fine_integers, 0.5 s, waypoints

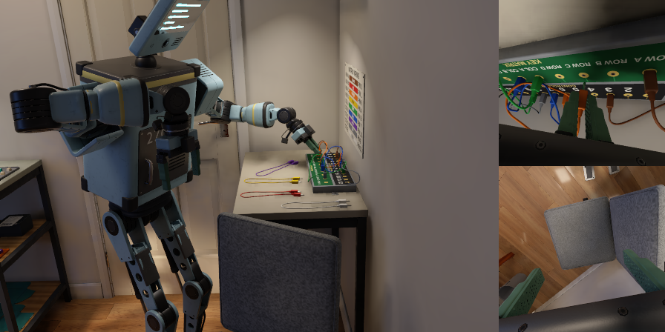R 377 -264 247, 0 0 -100, 1 100 0, 110. L 387 599 74, 70 -1 -71, 2 100 1, 11. Base. Camera 1125 -1091 637, -51 80 -32, 85 52 -6
37678,-26408,24714,137,31400,28,11000,38681,59912,7351,275,23593,-35,1073,0,0,0

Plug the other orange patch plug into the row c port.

37687,-26404,24681,138,31403,27,11000,38721,59621,5934,210,23588,-180,0,1,1,0
